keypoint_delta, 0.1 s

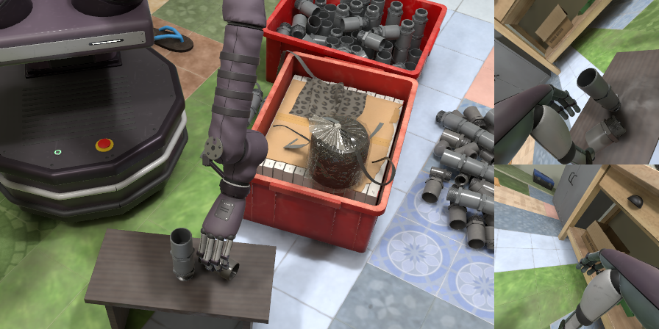R -693 936 617, 0 100 0, 23 0 -97, 114, tips 15 -24 137, 21 109 141, 4 109 141, -13 110 136, -28 111 118. L -36 1192 820, 9 99 -5, 52 0 86, 69, tips 15 0 139, 21 -84 141, 4 -84 140, -13 -84 136, -28 -87 121. Camera 1496, 1 74 67, 100 -2 0

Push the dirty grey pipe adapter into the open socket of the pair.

L503509499495500505496501504t500500500m500500500r500500500l500500500
